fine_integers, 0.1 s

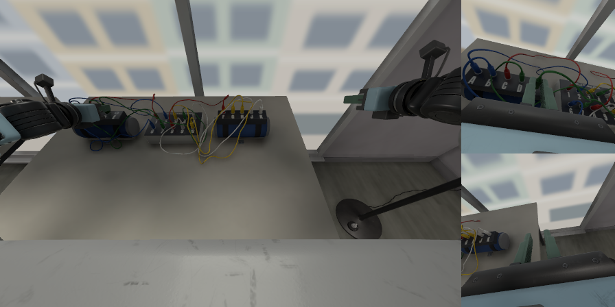R 564 -350 1042, 81 6 -58, 8 -100 0, 25. L 629 442 964, 87 -1 -50, -1 -100 0, 12. Base. Head 0 54. Camera 186 0 1304, 59 0 -81, 0 -100 0
56422,-35043,104238,-27626,-1173,-14178,2453,62859,44230,96430,27179,-133,15727,1152,0,0,0,-9,9442

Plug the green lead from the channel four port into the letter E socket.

56419,-35039,104266,-27624,-1174,-14181,2453,63054,44235,96021,27045,-64,15808,0,14,22,0,-9,9437
